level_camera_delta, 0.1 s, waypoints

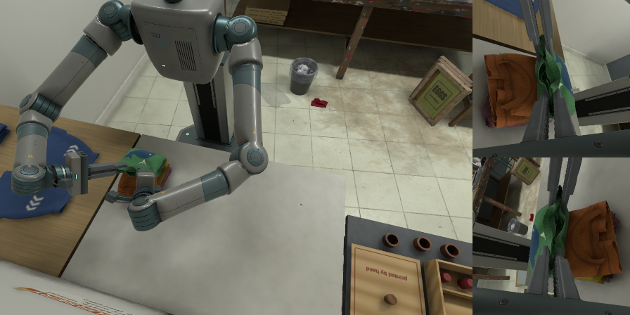R -419 756 428, 64 60 48, -20 74 -65, 8. L -336 755 403, -35 56 75, 20 -74 65, 8. Base. Camera 875, -2 85 52, 100 2 0

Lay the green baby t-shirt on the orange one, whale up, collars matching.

R501501498499500500497 L499503498499500500498 B500500500
